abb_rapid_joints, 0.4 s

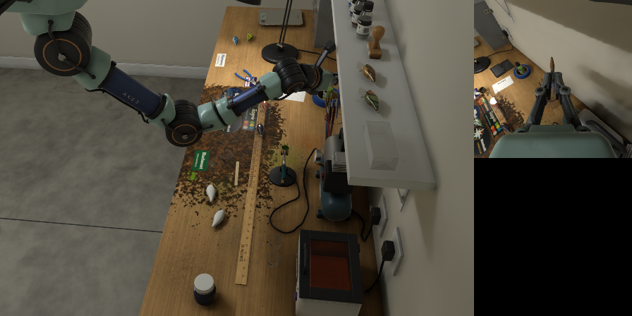R joints -109 36 82 31 -60 -28, -327 634 333, -67 61 -42, 68 74 -3, 6. Torso joints 607. Base. Camera 842 499 1088, -72 -10 -69, -14 99 -1
MoveAbsJ [-109.0,35.7,82.2,30.6,-59.9,-28.1], vmax, fine, tool0;
g_MoveTo 5.9;
Set_torso [607.0];
Set_base [0.0,0.0,0.0];

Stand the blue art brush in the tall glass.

MoveAbsJ [-108.7,37.2,68.1,34.9,-52.4,-33.5], vmax, fine, tool0;
g_MoveTo 0.0;
Set_base [0.2,-0.2,0.0];
